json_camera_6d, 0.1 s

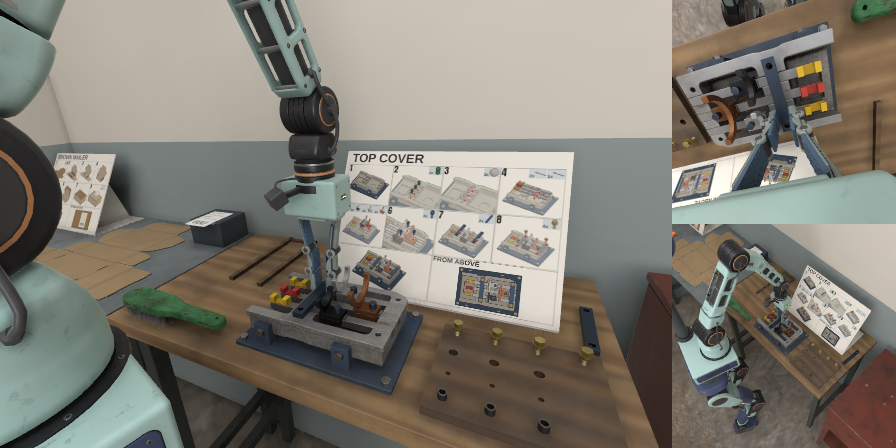R -21 96 596, 6 94 34, -89 -10 44, 17. Base. Camera 360, -6 -94 -34
{"arm": {"position": [-0.021, 0.096, 0.596], "rotation": [-0.450, 0.328, -0.831, -0.891, -0.100, 0.443], "gripper": 0.017}, "base": [0.000, 0.000, 0.000]}

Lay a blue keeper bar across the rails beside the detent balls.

{"arm": {"position": [-0.021, 0.096, 0.596], "rotation": [-0.450, 0.328, -0.831, -0.891, -0.100, 0.443], "gripper": 0.033}, "base": [0.000, 0.000, 0.000]}
